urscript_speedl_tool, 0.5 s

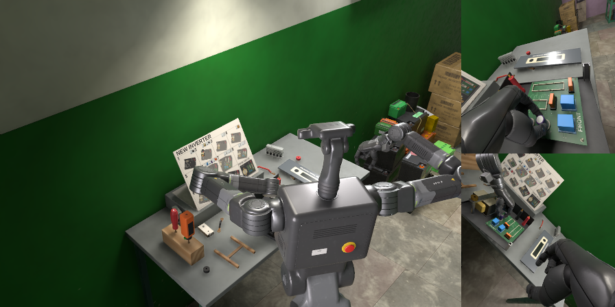R 570 1105 1485, 0 100 0, -83 0 55, 23, tips 15 21 124, 15 73 126, 7 43 74, -10 40 66, -21 40 59. L 240 1314 1467, 25 97 0, -17 4 -98, 3, tips 16 -34 124, 16 -59 126, 6 -45 64, -10 -42 57, -22 -41 51. Base. Camera 1375, 0 57 82, 100 1 0

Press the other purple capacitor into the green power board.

speedl(in_tool([0.000, 0.000, 0.000, 0.00, 0.00, 0.00]), a=5) # right
rq_move(195) # right
set_thumb([0.000, 0.000, 0.000]) # right
set_index([0.000, 0.000, 0.000]) # right
set_middle([0.000, 0.000, 0.000]) # right
set_ring([0.000, 0.000, 0.000]) # right
set_little([0.000, 0.000, 0.000]) # right
speedl(in_tool([-0.001, 0.000, 0.007, 0.00, 0.00, 0.00]), a=5) # left
rq_move(255) # left
set_thumb([0.000, -0.002, -0.002]) # left
set_index([0.000, 0.002, -0.002]) # left
set_middle([0.000, 0.000, -0.003]) # left
set_ring([0.000, 0.000, 0.000]) # left
set_little([0.000, 0.000, 0.000]) # left
set_base([0.000, 0.000, 0.000])
